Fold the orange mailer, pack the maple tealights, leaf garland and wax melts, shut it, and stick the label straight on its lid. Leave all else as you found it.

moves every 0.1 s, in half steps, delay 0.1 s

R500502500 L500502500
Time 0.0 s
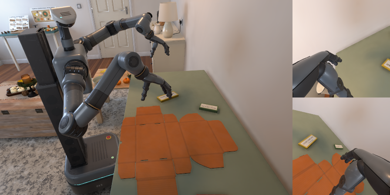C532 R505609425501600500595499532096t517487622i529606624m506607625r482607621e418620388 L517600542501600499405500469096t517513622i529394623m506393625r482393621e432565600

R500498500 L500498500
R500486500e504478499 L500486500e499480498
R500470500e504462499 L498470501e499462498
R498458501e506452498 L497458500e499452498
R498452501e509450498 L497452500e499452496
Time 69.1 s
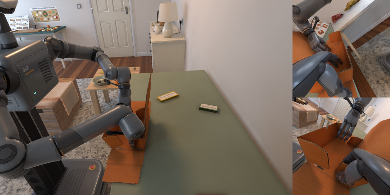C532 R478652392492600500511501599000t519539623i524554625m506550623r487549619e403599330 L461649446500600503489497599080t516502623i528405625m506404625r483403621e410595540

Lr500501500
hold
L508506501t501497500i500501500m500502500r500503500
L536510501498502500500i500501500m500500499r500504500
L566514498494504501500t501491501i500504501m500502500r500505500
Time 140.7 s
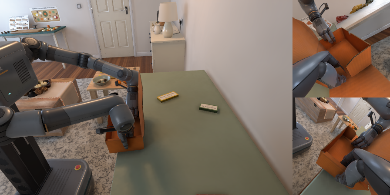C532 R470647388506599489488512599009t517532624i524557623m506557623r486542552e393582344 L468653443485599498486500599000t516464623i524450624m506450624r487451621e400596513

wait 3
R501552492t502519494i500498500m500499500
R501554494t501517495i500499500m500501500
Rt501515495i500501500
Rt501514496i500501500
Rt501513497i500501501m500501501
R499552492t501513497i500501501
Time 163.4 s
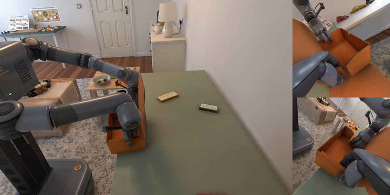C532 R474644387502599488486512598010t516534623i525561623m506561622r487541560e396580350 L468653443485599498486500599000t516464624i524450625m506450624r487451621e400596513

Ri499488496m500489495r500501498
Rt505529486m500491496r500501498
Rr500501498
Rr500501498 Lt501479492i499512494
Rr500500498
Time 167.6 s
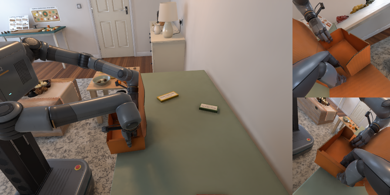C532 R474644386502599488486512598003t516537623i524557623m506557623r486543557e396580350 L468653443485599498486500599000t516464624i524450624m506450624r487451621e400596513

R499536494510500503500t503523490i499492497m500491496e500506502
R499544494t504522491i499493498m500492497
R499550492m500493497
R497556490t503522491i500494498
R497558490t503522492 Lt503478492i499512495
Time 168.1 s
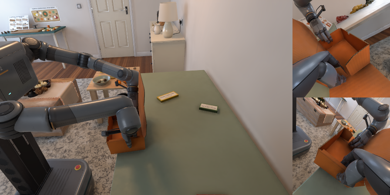C532 R474645386503600495485505599004t516537622i524557623m506556622r486543556e396581350 L468653443485599498486500599000t516464624i524450624m506450624r487450621e400596513

hold
Rt503522491
R497554488t503522491m500495498
hold
hold
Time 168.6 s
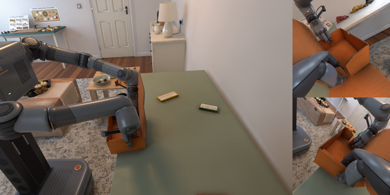C532 R474646387505600494485506599004t516535623i524556622m506555621r486543554e396581350 L468653443485599498486500599000t516463624i524450625m506450624r487450621e400596513

R497554488499504508500t503520493i500496499m500496499
R497556488495504509500t502519493i500497499
R497556486495502509500t502518494m500497499
R497556486495502509500i500498499m500497499
R497556486t502517494
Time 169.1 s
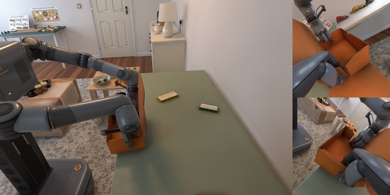C532 R474646387506599490485510598004t517535623i524556622m506556622r486542553e396581349 L468653443485599498486500599000t516463624i524450625m506450624r487449621e400596513

hold
Rt502516495
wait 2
R499540488t502519493i500497499m500496499
R499526490503504512500t502520493i500496499
R501512494505504512500
R504500498505502510500 Lt503484494i499509496m500505497
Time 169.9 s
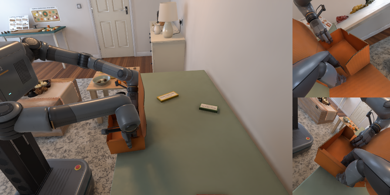C532 R474646387505599490485510598005t516535623i524557623m506556622r486542554e396581349 L468653443485599498486500599000t516463624i524450625m506450624r487450621e400596513

R504500498505502506500 Lt501494498i500503499m500502499r500501500
Rm500494497 Lt499500500i500499500m500499500r500499500
R502502500t503518493 Lt499501500i500498500m500498500r500498500
Lt499501500i500498500m500497501r500496500
Lt500502500i500497500m500497501r500496501
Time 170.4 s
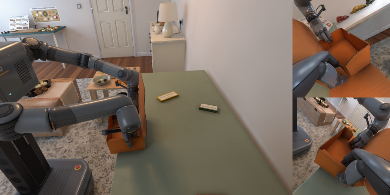C532 R474645386503600493485507599005t516536623i524558623m506557623r486543555e396581349 L468653443484599498486500599000t516465624i524448625m506449623r487450621e400596513

Lt500506500i501493500m500491501r500495500
Lt500511500i501488500m500486501r499489500
Lt500512500i501490500m500484502r499488500
Lt500513500m500485502r499489501
Lt500511501i500497500m500488503r499486501
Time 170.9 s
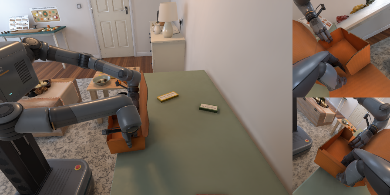C532 R474645386502600493485507599005t516536623i524558623m506557623r486543556e396581349 L468653443484599498486500599013t517469622i525438624m506440622r486442619e400596513

Lt500503501m500493503r499491502
Lt500493500i500502500m500497502r500496502
Lt501485497i499507498m500501501r500501502
Lt502478494i499511497m500503500
Lt502482494r500505501
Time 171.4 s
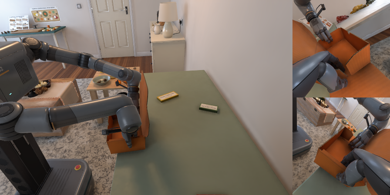C532 R474645386502600493485507599005t516536623i524558623m506557623r486543556e396581349 L468653443484599498486500599012t517466622i525440623m506437623r486436620e400596513

Lt501490497m500502500
Lt500497500r500504501
Lt500500501i500501500m500500501
R500504500 Lt500502501r500504501
R498502500t503519493i499493498m500491496 Lt500504501i500499501m500499501
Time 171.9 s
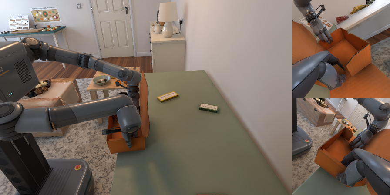C532 R474645386502600493485507599005t516536623i524558623m506557623r486543556e396581349 L468653442485599497486501599003t518460621i524443623m506439623r486439620e400596513

Lt499504501
Lt499504501i500498501r500504500
Lt499505502i500495501m500498501r500495500
Lt500504501m500497501
Lt500503501
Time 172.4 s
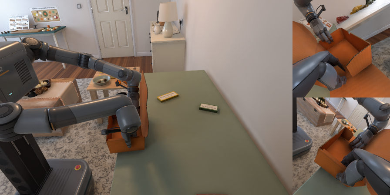C532 R473645386502600493485507599004t516537623i524558624m506557623r486543556e396581349 L468653442485599497487501599010t517466622i525440624m506439623r486440621e400596513

hold
hold
Lt500501500
R502504500 Li500499500
R500512498500502504500t503517494m500492496
R496522498500504504500t503515495i500494498m500493497 Lt500501500
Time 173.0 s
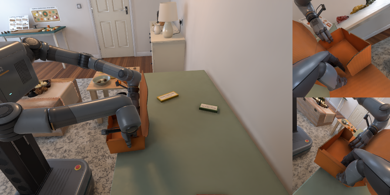C532 R474645386502600493485507599004t516536623i524557624m506557623r486543556e396581349 L468653443484599497486501599016t517469623i525437625m506437623r486437620e400596513

R496530496i500495498
R495536494498502504500m500494497 Li500501500
R493542493t502516494i500497499m500496498 Lt500498500m500501501
R493548491 Lt500497500i500502500
R493550489t502516495 Lt500498500
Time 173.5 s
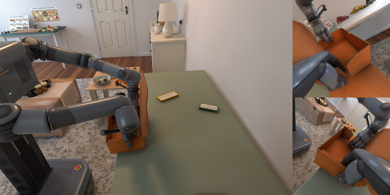C532 R473645387504600493487508599005t516535624i524556623m506556623r486543555e395582348 L468653443484599497486501599017t517469623i525437625m506436623r486436620e400596513

Li500500499m500500501
Rt502516495i500498499m500497499 Lt500501500i500499500
hold
L502520498
Lt500501500
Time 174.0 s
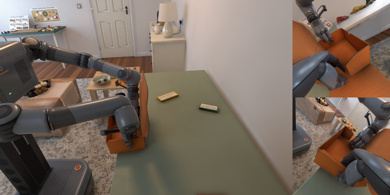C532 R473646387504600492486508599005t516535624i524556623m506556623r486543554e395582348 L468653443484599497486501599016t517468623i525437624m506436624r486435621e400596513

Rt502513496r500500502
R493544489503502508500t501506499i500499500m500499500r500500501
R493538489505502510500t500499500i500501500m500501500 L502520502
R495538488505502510500t500499500
R495536488t500502500i500500499m500500499r500500501
R495526488503502506500t500502499i500501500m500501500
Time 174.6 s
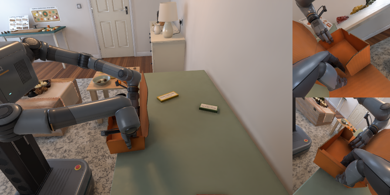C532 R473646387503600494486506599009t516531624i524557623m506556623r486543553e395582349 L468653443484599497486501599016t516470623i525437625m506437623r486436620e400596513

R497516488505502508500t500500499i500503500m500503500e500490496 Lt500501500
R497504490507502507500t501493499i501510501m500510501r500499502e499490494
R499496492507502505500t501488499i501513502m500513502r500498506e495494492
R502488498506502503500t501490500m500511502r500498511e499490494 L500518502
R504482502t500496500r500499509
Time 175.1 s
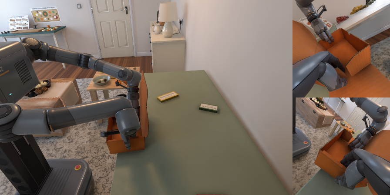C532 R472645386501600497486503599023t517526623i525565624m506565624r487542556e395581348 L468653443484599497486501599017t516471623i525437625m506438623r486437620e400596513

R504488504504502502500i500502500r500500507
R504498504m500501500
R504504502i500501500m500501500 L500518502
R504504502500498500500
hold
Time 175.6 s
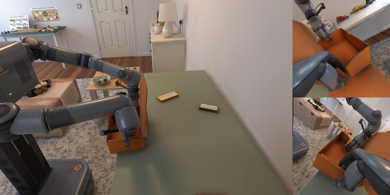C532 R473641387500600500487500599033t517521623i526571624m506571625r487541567e395580347 L468653443484599498486500599017t516471623i525437625m506438623r486437620e400596513

hold
hold
R502506498 L500518502
Rt500504500i500496500m500495500
R500508500500502500500t500510500i499491500m500490500 L502514500
R500508500t500505500i500495500m500495500 L504512500
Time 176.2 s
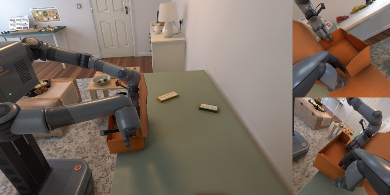C532 R473641386500600500486500599032t517522623i526571625m506571625r487541567e395580347 L468653443484599497486500599017t516471623i525437625m506438623r486437620e400596513

Rt500504500i500495500m500494500
Rt500503500i500495500m500494500
hold
Rt500504500i500495500m500494500
Rt500504500i500495500m500494500
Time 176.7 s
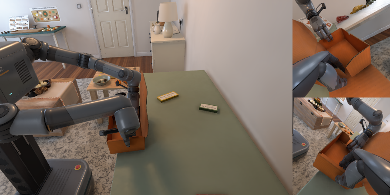C532 R472642387500600500487500599014t517530624i525561625m506559625r487541567e395580347 L468653443484599498486500599017t516471623i525437625m506438623r486437620e400596512

Rt500504500i500495500m500494500
Rt500499500i499495500m500499499
Rt500499500i499494500
Rt501507498i500498499m500495498r500500499
Rt501514496i500496497m500492497r500500497
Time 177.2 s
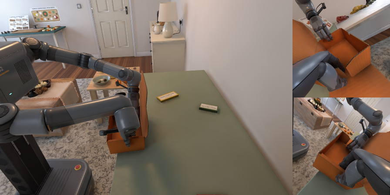C532 R472642387500600500487500599008t517531624i524555626m506556625r487541567e395580347 L468653443484599498486500599017t516471623i525437625m506438623r486437620e400596512

Rt502518494i500494496m500491496
Ri499493497r500500497
Rt502516495r500500497
Rm500491496r500500497
R498504500500504502500r500500497 L506512501502504502500
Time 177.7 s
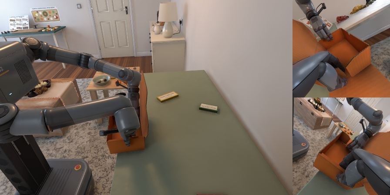C532 R472642387500600500487500599005t517534623i524555624m506555625r487541563e395580347 L468653443484599498486500599017t516471623i525437625m506438623r486437620e400596512

R494504499500508502500 L510512501502510502500
R492506497500512500500r500501497 L512512499500512502500
R492506497500512500500 L512512497500512502500
R490506497500512500500 L512512499502512502500
R490506499500512500500r500501498 L512512499502512502500
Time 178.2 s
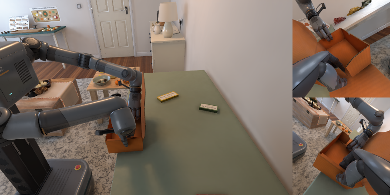C532 R470642386500600500496500600005t517534623i524555624m506555625r487542558e391580340 L471653443484599499495500600017t516471623i525437625m506438623r486437620e403594506

L510512499
hold
hold
hold
Rt501509498i500496499m500495498 Li500499500m500497501
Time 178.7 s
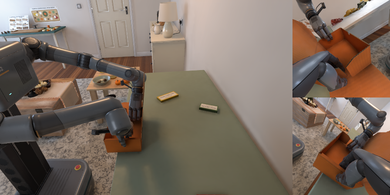C532 R469642386500600500500500600005t517534623i524555624m506555625r486543556e389580338 L472653442484599500499500600017t516471623i525437625m506438623r486437620e404593503

Rt500502500i500499500m500499500 Lt500502500i500497500m500495501r500496501
Rt500499500i500501500m500501500 Lt500506500i501494500m500492501r499493501
Rt500499500i500502500m500502500 Lt500507500i501493500m500490501
R502506498t500498500i500502500m500502500 Lm500491502r499492501
Rt500498500i500503500m500503500 Lm500491502r499491501
Rt500493500i501508500m500510500r500499503 Lr499490502
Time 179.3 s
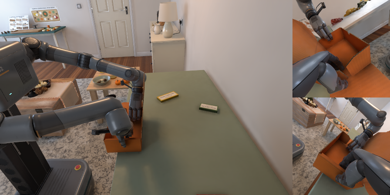C532 R469642386500600500500500600009t516531624i524557625m506557625r486543556e389580338 L472653443484599500499499600030t516477623i526429625m506433623r486434620e404593503

Rt500489500i501513500m500514500r500498506 Lm500492503r499491502
Rt500492500r500498507 Lm500492503
Ri501507500r500499506 Lm500492503r499492502
Rm500502499r500500504 L500512496500502504500m500492503
Rr500500503 Lm500492503
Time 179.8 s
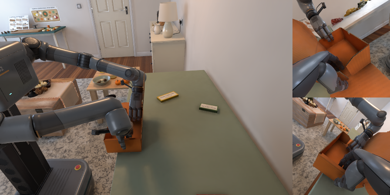C532 R469642386500600500500500600033t516522624i526570625m506571625r487540564e389580338 L472653443484599500499499600032t516478623i526429625m506430624r485428620e404593503

Rt501500500 L498514496m500492503
hold
R502504502t500497500i500504500m500504500 L498508496500496498500t501505500i500495500m500487502r499491501
R502504504t500491500i501510500m500509500 L494490497499486488500t501509500i501491500m500480501r499486500
R503502506t500486500i501514500m500514500 L490470499498478478500m500481501r499488500
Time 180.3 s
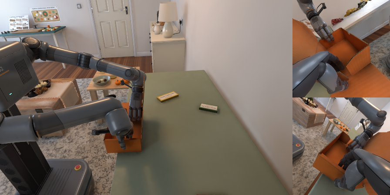C532 R469642386500600500500500600035t517521624i526572625m506573624r487540567e389580338 L472652443485599500497500600035t516479623i526428625m506427625r485423622e403593505

Rt500484500i501516500m500516500 L486446501496474476500m500495499r500499499
R498500502 L484418506494472484500i500498500m500506499r500504500e475476577
R496506502500502500500 L481406512491470493500t500506500i501495500m500504499r500501500e475468571
R494518505500504500500 L471416529489468495500t500511500i501489500m500496499r499493500e461470578
R491528509502506500500 L460440544483468494500m500493500
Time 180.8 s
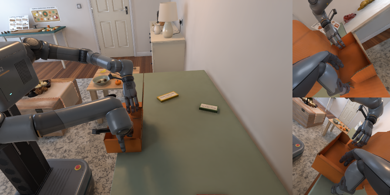C532 R469642387500600500500500600071t517503624i528591625m506591624r487540567e389581338 L470635444502600495473506596055t517488623i527419625m506415625r484417621e395591527

R491530511502508500500 L454470547470468485500m500495500
R493534509502506500500 L450494543462468478500r500498500
R495534509 L450502539459470474500
R499532506 L451504537459470474500
R500532504 L451506535457470474500
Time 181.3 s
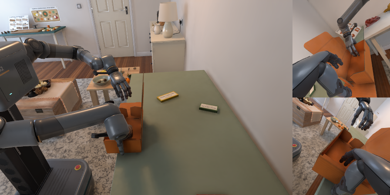C532 R467650390500600502505498600073t516502624i528591625m506591624r487540567e388584338 L458626455523593471449537577073t517498623i528409625m506409625r483409621e370594549

R500528504 L453514535459470472500e349618478
R500522502 L458536542469464469500
L465566550475456468500
L467598551477454470500
R500522502m500500501 L474616547482460476500
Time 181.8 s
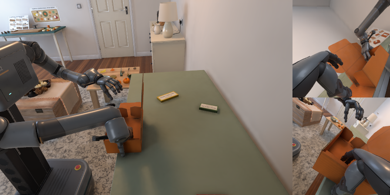C532 R467653390500600503505497600073t517502624i528591625m506591624r487540567e388586339 L446631464559568457446573541073t517498623i528409625m506409625r483409621e328624538

L498614524493476487500
R500520502 L524592504500492496500
Rt501501500m500501502 L542554498
L552524499
L564510500
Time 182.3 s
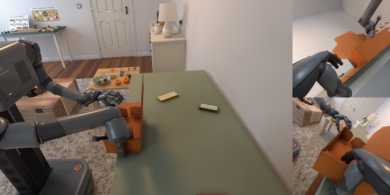C532 R467653390501600503505497600073t517501624i528591625m506591624r487540567e388586339 L447653470574557463449582525073t517498623i528409625m506409625r483409621e317634520

L562492500500500502500
Rt500501500 L540452502500504502500
Rm500502501 L516420496500508502500
L504410482500512500500
Rm500502501 L503414466500514500500
